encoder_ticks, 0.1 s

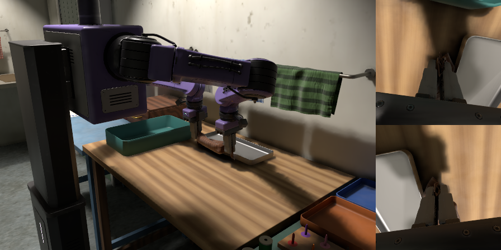R joints 79 39 75 99 -83 -81 -2, 491 -142 59, 8 -1 -100, -100 1 -8, 10. L joints 62 26 96 91 -88 -99 6, 491 57 59, 7 0 -100, 100 -1 7, 12. Torso joints 823. Base. Camera -330 -939 536, 58 75 -32, 79 -62 -1
2951,2493,2903,3175,1098,1124,2029,10,2755,2344,3142,3087,1044,916,2112,12,823,0,0,2048

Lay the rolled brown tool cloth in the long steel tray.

2946,2478,2914,3126,1088,1142,1991,9,2759,2316,3151,3031,1019,939,2074,10,823,0,0,2048
